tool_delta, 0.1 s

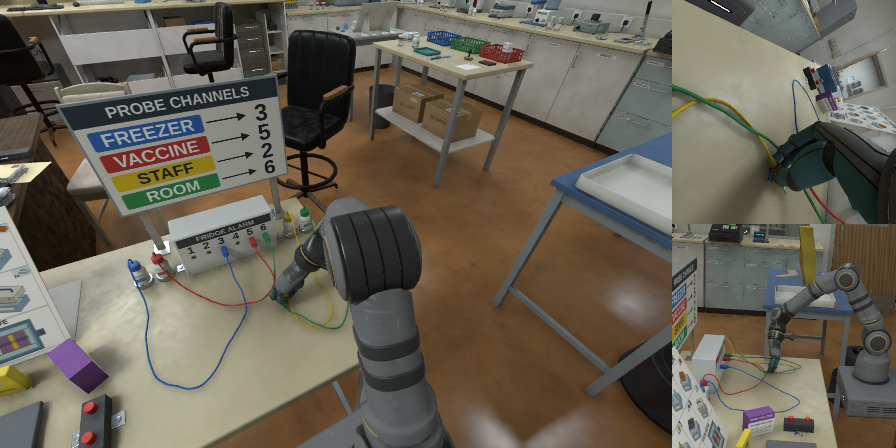R -114 607 439, -17 96 24, -81 0 -58, 7, tips 12 30 105, 20 49 106, 5 50 106. Base. Camera 621, 0 66 75, 100 0 0

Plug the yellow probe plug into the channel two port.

R499500497500500500493t502521491i498489496m500489495 B500500500
